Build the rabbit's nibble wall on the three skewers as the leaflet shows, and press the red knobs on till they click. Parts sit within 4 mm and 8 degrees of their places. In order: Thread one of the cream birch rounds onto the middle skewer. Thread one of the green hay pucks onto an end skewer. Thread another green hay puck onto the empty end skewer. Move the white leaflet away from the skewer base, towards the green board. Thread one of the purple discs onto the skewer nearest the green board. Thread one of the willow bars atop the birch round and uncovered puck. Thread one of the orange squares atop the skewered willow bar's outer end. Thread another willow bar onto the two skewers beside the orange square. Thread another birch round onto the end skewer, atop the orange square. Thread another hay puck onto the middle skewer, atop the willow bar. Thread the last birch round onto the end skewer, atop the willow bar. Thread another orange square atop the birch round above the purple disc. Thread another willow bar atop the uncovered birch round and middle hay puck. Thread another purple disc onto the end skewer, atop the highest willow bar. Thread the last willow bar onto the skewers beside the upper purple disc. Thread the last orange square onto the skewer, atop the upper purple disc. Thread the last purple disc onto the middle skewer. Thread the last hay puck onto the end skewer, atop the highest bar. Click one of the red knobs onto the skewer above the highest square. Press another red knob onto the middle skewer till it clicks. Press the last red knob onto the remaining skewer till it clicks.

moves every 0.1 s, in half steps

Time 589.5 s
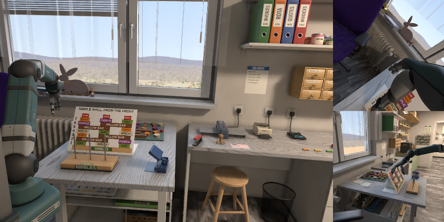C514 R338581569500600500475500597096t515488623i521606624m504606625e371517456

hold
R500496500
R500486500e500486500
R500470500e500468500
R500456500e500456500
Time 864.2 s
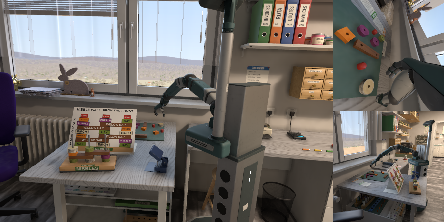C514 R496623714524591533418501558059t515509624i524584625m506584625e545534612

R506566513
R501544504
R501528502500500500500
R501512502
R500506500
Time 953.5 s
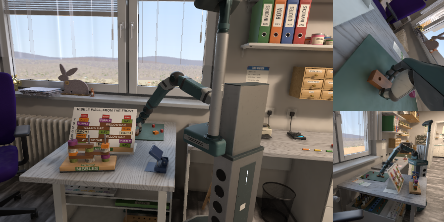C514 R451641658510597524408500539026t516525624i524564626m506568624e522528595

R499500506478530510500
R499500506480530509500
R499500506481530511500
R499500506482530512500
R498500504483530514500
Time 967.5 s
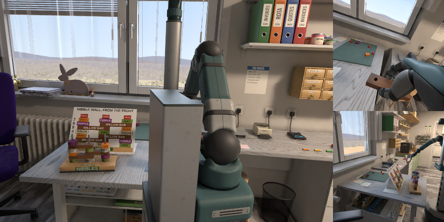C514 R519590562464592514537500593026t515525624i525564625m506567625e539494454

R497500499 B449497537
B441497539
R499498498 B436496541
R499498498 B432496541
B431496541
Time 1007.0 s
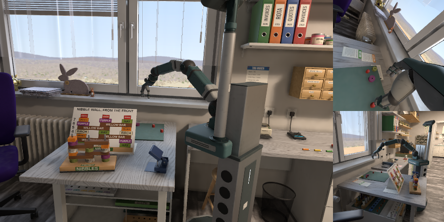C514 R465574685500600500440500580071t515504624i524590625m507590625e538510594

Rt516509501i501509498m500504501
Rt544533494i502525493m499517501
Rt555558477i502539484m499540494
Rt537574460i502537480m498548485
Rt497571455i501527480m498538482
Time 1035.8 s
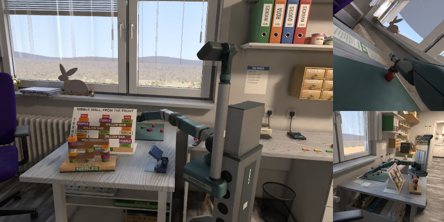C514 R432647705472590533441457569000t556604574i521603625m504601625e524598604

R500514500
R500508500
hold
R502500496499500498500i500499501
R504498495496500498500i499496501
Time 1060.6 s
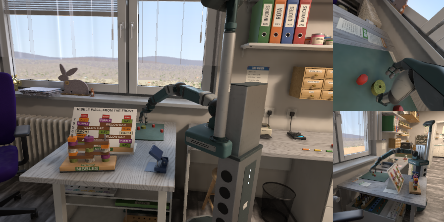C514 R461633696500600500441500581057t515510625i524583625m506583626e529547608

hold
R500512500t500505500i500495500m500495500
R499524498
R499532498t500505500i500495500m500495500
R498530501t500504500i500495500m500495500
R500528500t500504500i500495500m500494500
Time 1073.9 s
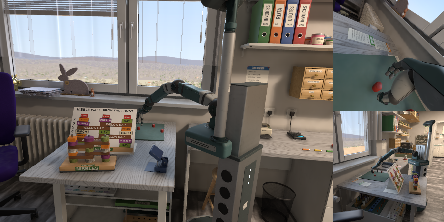C514 R452633685496600497442500581049t515515624i524579625m507579625e525542604

R493516493t500505500i500495500m500496500
R498516497t500504500i500496500m500496500
R499522498t500504500i500496500m500496500
R500526500i500496500m500496500
R500528500t500504500i500496500m500496500
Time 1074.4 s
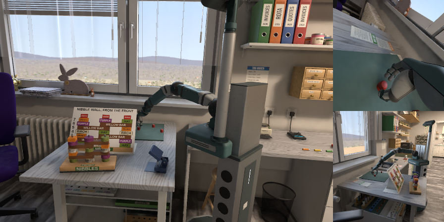C514 R451638684496600497441500581035t515521624i524572625m507572625e524546605

R500522500m500496500
R500514500t500504500i500497500m500496500
Rt500504500i500497500m500496500
Rt500504500i500497500m500496500
Rt500504500i500497500m500496500
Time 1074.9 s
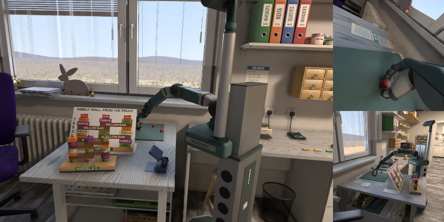C514 R451641684496600497441500581024t516527624i524567625m507566625e524548605

Rt499504500i500497500m500496500
Rt499501500i500497500m500496500
Rt500499500i500496500m500501500
R500498500t500502499i500501500m500499499
R500492500t501516496i499496499m499494498
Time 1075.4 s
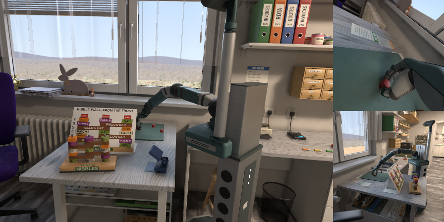C514 R451641684496600497441500581022t515527625i524564625m507564625e524548605

R500484500t503527491i498491497m499488495
R500468500i498489496m499488495
R501452497i498488496m499487494
R499424496t502523492
R497404492500498500500m500487495
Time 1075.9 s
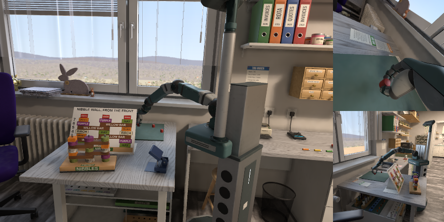C514 R451631684495600497441500581017t516531624i524564625m505563624e525540604

R495394486t502525490i498487496
R494394480499498498500t502526490
R491396472499496498500t502529488i497485495m500486494
R488400465500494500500t503530487i497484494m499485493
R486404454500494500500t503532486i497483494m499484493
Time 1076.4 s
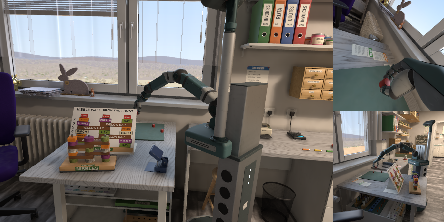C514 R449604678495600497439499579016t516532624i524564625m506562625e528522597

R485408445499492498500t503532485m499484492
R481414436499492498500m500484492
R479422430500490500500
R475430420500488500500
R473436417499488498500
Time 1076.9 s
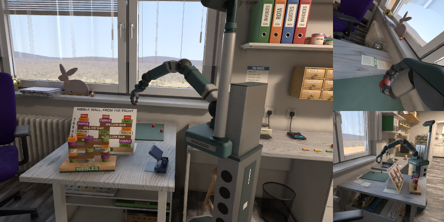C514 R445582661496600497432499574016t516532624i524564625m506562625e531507585

R471444411499488498500
R469450408499486498500
R469458405500484500500
R465464403500484500500
R464470401498484501500
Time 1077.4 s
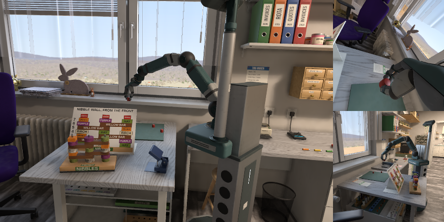C514 R437570638496600497423499564016t516532624i524564625m506562625e533498573

R463474399497484499500t502531486i497482493
R462482398499482498500
R461486396500482500500
R458494395500482500500
R457496397500482500500
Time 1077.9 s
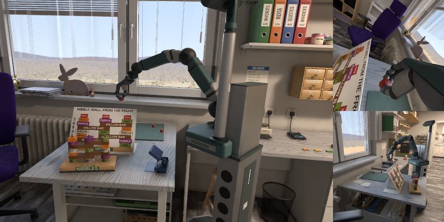C514 R428565612497600496414500551016t515532624i524564625m506562625e533494564

R455502398499482498500
R455506398499482498500
R455510398500482500500
R453512399498482501500
R452516400498482501500
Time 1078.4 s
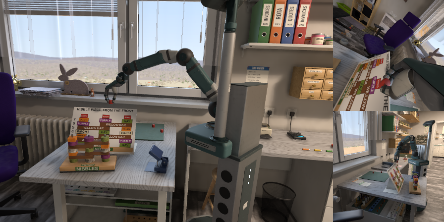C514 R416567587498600495407500536016t515532624i524564625m506562625e528496556

R450518401500482500500
R451520403500482500500
R449524404498484501500
R449526404498484501500
R449528404498484501500
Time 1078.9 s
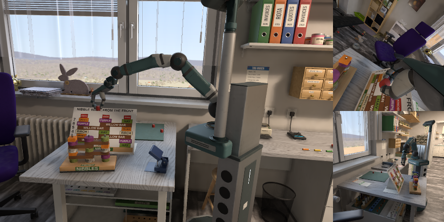C514 R403573562500600495402501522016t515532624i524564625m506562625e518502550

R449530407501484502500
R450534408499486503500
R450538408498486501500
R450540408500486500500
R452544412500486500500
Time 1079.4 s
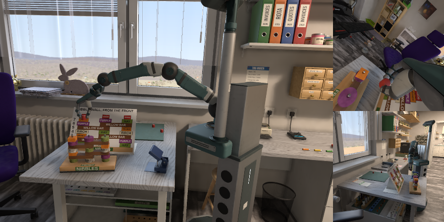C514 R390582539500600495400501508016t515532624i524564625m506562625e506516542

R456546417499488503500
R464544433499490503500
R475538452
R485530471498496501500
R493522486
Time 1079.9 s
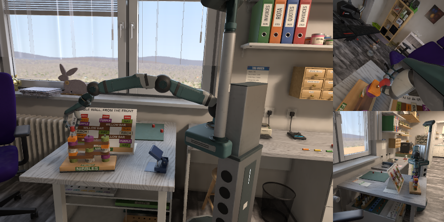C514 R382592524500600495400500501016t515532624i524564625m506562625e499531536

hold
R499504498
Rt501531486
hold
hold
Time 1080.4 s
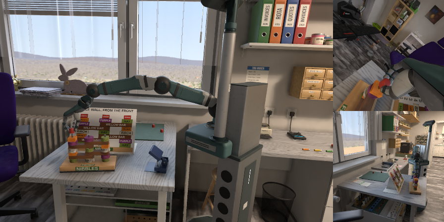C514 R381594523500600495400500501016t514532624i524564625m506563625e498533535

R503504501501500502500
R503510501
R503514501499500503500
R501514502
R500512500500500500500t505531487m500483492
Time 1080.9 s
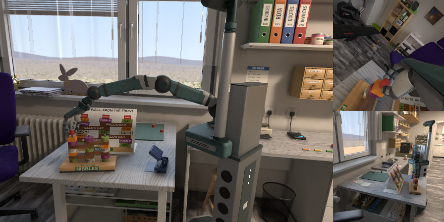C514 R382596523498600495400498501016t513532623i524563625m506563625e499531535

R500512500
R500512500
R501514502
R502514499
R502514499
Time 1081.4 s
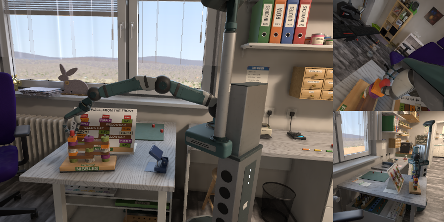C514 R381598524498600495400498500016t513531624i525563624m507563625e498532536

hold
hold
R502502499
R502508499t506532486i496483493
R502512499
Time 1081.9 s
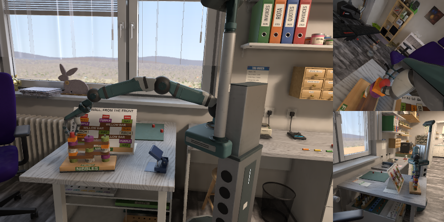C514 R381600524498600495400498500016t513531624i525563624m507563625e498533535

R503514498
R503520498
R503522498
R502524499
R502526499
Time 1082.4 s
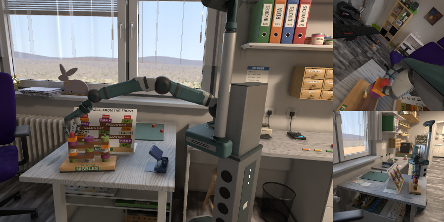C514 R381600524497600495400497500016t513531624i524563624m507563625e498533536

Rt507532486
Rt506533485i497485495
R503518498
R503510498
R503506498
R503502498
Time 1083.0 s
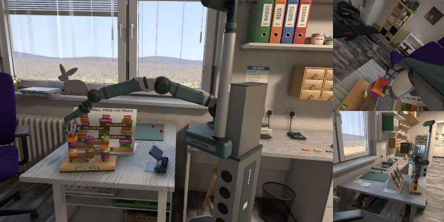C514 R381600524498600495400498500016t514532624i524564625m507563625e498533536

R503500498
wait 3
Rt505530487m498483493
R503500498t502516495i499492498m499492497
R502498499t500499500i500501500m501500500
R502496499t500497500i500502500m501502500
Rt500496500i500504500m501504500
R503490498t501489500i500510500m500509500
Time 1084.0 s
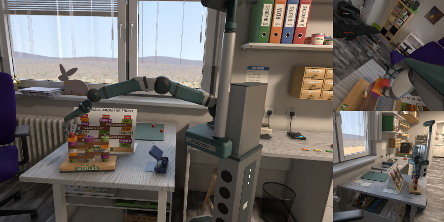C514 R381600524499600495400499500023t513529624i524567625m507567625e498533535

R502480499i500510500m500509499
R503466505t502494500i499504500m499506500
R507452514500502500500m499501500
R519436535500504500500i500498500
R531426556500508500500
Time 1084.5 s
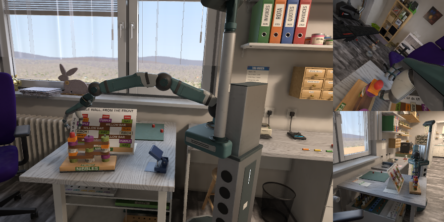C514 R383590526498600495400499502038t515520624i524574625m506574625e501526537

R543430575500512500500m500499500
R550442584500512500500
R552454591501514497500
R551462593501514497500
R552468595499516498500
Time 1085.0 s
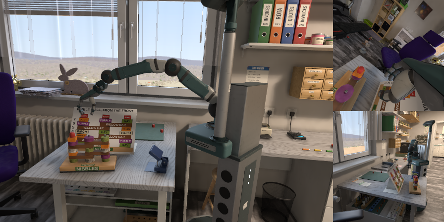C514 R396576548498600495401499513038t515520624i524573625m506573625e513508545

R555472596500516500500
R556476597502516499500
R557480599501516497500
R557484599501518497500
R558488601500518500500
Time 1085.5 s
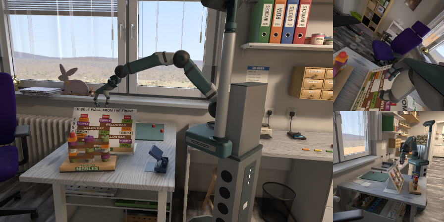C514 R410570572498600495404499528038t515520624i524573625m506573625e524497552

R558490601500518500500
R558494601502518499500
R558498601501518497500
R558500601499520498500
R560500602500520500500
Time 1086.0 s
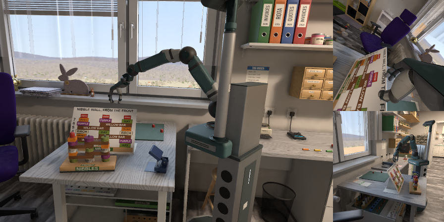C514 R425568597497600495410499544038t515520624i524573625m506573625e533492558

R557502602500520500500
R557508602502520499500
R555510603502520499500
R557512602502520499500
R557516602500520500500
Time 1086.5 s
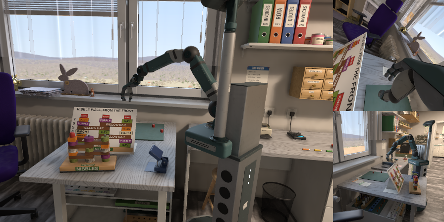C514 R439570622496600496419499559038t515520624i524573625m506573625e538492566

R557520602500520500500
R554522601502518499500
R554524601502518499500
R553526599500518500500
R553530599500518500500
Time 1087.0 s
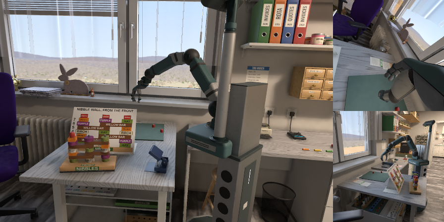C514 R452576647496600497431499572038t515520624i524573625m506573625e539495575

R553534599500518500500
R552538598500518500500
R552540595500516500500
R551544593502516499500
R550548592500514500500
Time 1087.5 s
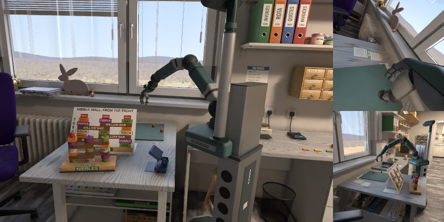C514 R465586672496600497443500582038t515520624i524573625m506573625e539503588

R548556588500514500500
R547560587501514502500
R544566583503512501500
R543570577503512501500
R540580570500510500500
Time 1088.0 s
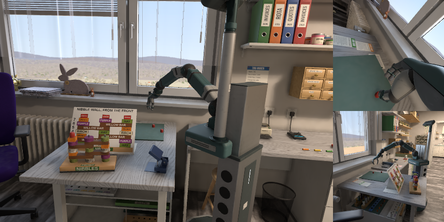C514 R476602693495600497453500588038t515520624i524573625m506573625e539517602

R535586563500510500500
R531594554501508502500
R525596544503506501500
R515584526
R509568513500502500500
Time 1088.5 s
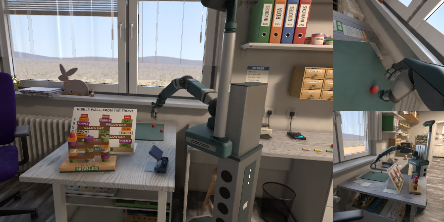C514 R483625706496600498458500591038t515520624i524573625m506573625e539536612

R504544507
R502528503
R501514502
hold
R500500500
hold
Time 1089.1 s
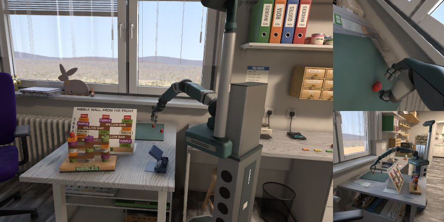C514 R484632707495600498459500591038t515520624i524573625m506573625e539541613

hold
R493524497t500504500i500496500m500495500
R489546495500498500500
R489548495i500495500m500495500
R496530498t500503500i500496500m500495500
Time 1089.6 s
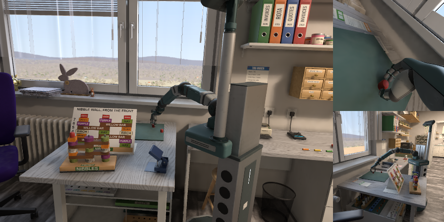C514 R482640706495600497458501591029t515524624i524569625m506568625e538546614

R500512500i500496500m500495500
R500506500t500503500i500495500m500495500
Rt500503500i500496500m500495500
Ri500495500m500495500
Rt500498500i500495500m500501500
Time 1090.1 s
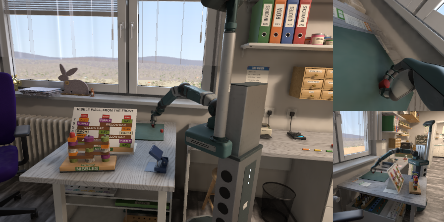C514 R482641706495600497458500591021t515526624i524563626m506562626e537548614

Rt500500501i499500500m500499500
Rt501514497i499495498m500494497
R500498500t502526492i498491496m499488495
R500492500t502522493m499490496
R500484500t502523492i498489496m499489495
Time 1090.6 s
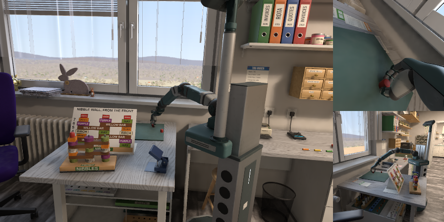C514 R482640706495600498458500591017t515529624i524562625m506561625e538547614

R500468500i498488496m500489495
R501452497
R497424492
R494404485500498500500
R488394475500496500500t502524491m499488494
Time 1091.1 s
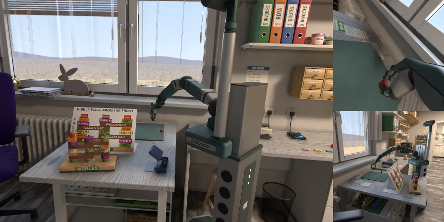C514 R481622704495600498457500590017t515529624i524562625m506561625e539535611

R483398461500494500500t502526490i498487495m499487494
R478406450500492500500t503527490i497486495m499486494
R475414442500492500500t503530487i497484494m500485492
R471420433497490499500t503532487i497483494m500484492
R468426425497490499500
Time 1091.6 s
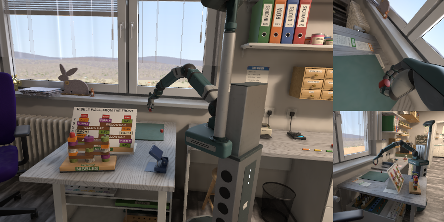C514 R475599689495600498451500587017t515529624i524562625m507561625e540515600

R467432419499488498500
R464438415500488500500
R462442412500488500500
R463448409497486499500
R462452408499486498500
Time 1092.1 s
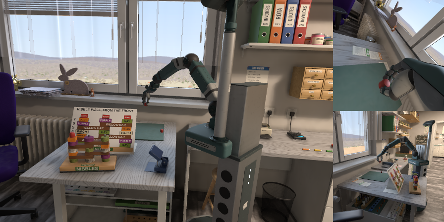C514 R466584667496600497441499581016t515529624i524562625m507561625e541500586

R460456406499484498500
R460460402499484498500
R459462400497484499500
R459466400498484501500
R459470400500482500500
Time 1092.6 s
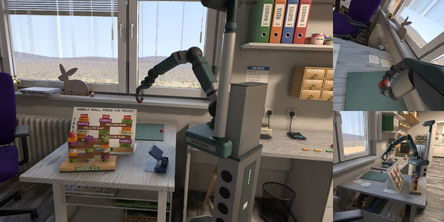C514 R456574642496600497430499571016t515529624i524562625m507561625e543492572

R458472398500482500500
R458474398499482498500
R457478397499480498500
R457482397500480500500
R455486395498480501500t504532486
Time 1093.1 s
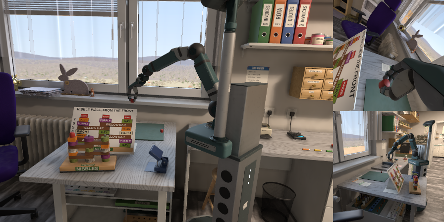C514 R446569617497600496419499558016t515529624i524562625m507561625e544487562

R454486396498480501500
R454490396499480498500
R454494396499480498500
R451496396500480500500
R451498396498480501500
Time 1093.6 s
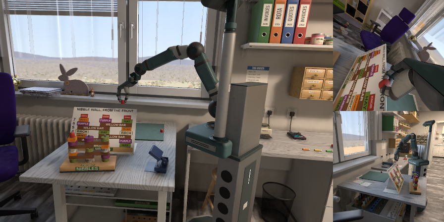C514 R434567591498600495409500542016t515530624i524562625m507561625e542487555

R451502396500480500500
R451506396500480500500
R452508397500480500500
R452512397500480500500
R450516398498482501500
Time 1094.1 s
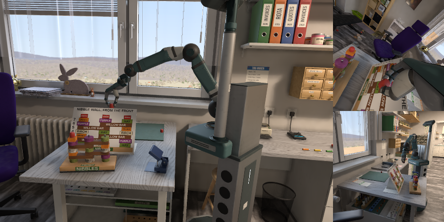C514 R422569565499600495403501525016t515530624i525562625m507561625e535489549

R450520398498482501500
R452524400498482501500
R453528402499482503500t505531487i496481493
R454536403499484503500
R456544407500484500500
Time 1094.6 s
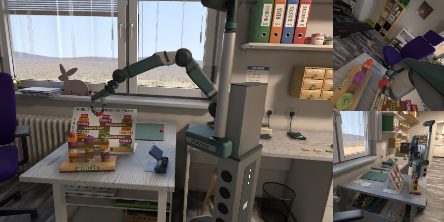C514 R410576541500600495400500510016t515530624i525563626m507559625e525496543

R461556413500486500500
R464564423498488501500
R475564445498492501500
R485556467
R493540483498498501500
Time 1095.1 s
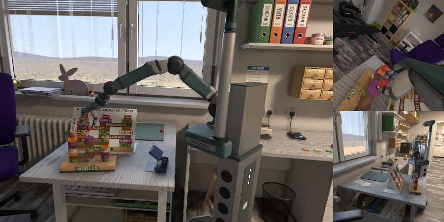C514 R403592526501600495400501502016t515530624i525563626m507559625e514506537

R497524492501498502500
R499512496
hold
hold
R501500502i496481492m499486494
hold
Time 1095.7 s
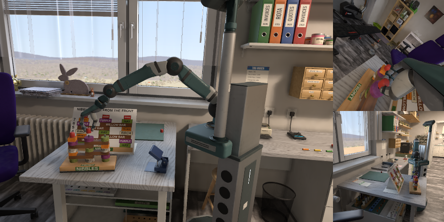C514 R402594526500600495400500501016t515530624i525563626m507559625e513508537

hold
hold
R499506503501500502500
R499512506502498503500
R499514506
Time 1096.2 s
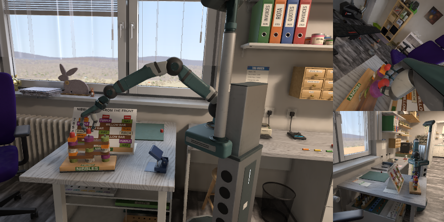C514 R402595526499600495400499500016t515530624i525563625m507559625e513508537

R499512503
R500510500
R502512499
R502512499
R500516500
